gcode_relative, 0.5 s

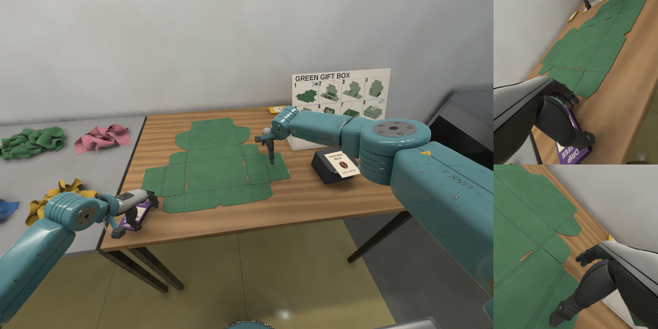R 690 -178 832, -7 0 -100, 100 2 -7, 96, tips 15 -12 123, 21 106 124, 4 106 125. L 492 255 803, 0 0 -100, -91 42 0, 62, tips 15 -8 124, 21 -86 125, 4 -85 125. Base. Head -8 47. Camera 148 -12 1359, 67 -10 -73, -15 -99 0

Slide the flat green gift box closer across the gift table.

T2 G91 G1 X-0.8 Y32.5 Z1.6 A-0.2 B0.1 C12.9 S62.6
